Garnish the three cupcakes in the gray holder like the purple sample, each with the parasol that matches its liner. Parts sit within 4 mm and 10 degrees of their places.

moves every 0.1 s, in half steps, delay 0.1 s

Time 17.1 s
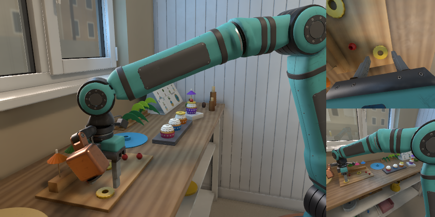C513 R466582393500600500595500470060

hold
hold
hold
R503496502
R502496504
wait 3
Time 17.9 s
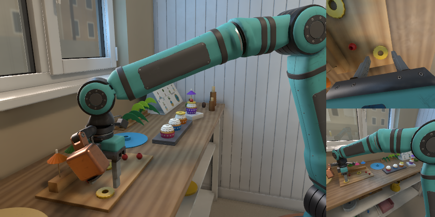C513 R466582394500600500595500470060

R503512499500500500497
R502528501500500500496
R502536501
R502530501
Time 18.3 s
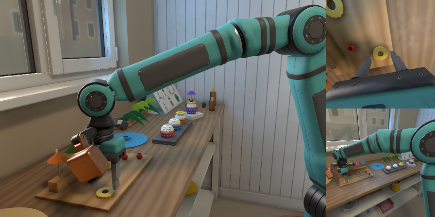C513 R466584394500600500595500470056

R504516500
hold
hold
R502496501500500500497
